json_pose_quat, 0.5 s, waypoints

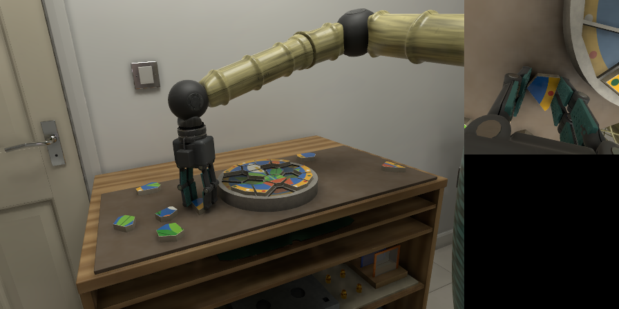R 668 147 35, 0 0 -100, -86 -52 0, 43. Base. Camera 74 440 343, 79 -53 -30, -57 -82 -7
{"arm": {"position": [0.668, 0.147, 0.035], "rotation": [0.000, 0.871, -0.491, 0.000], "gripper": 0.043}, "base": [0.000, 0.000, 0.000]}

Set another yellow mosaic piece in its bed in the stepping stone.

{"arm": {"position": [0.668, 0.143, 0.049], "rotation": [0.000, 0.851, -0.526, 0.000], "gripper": 0.035}}
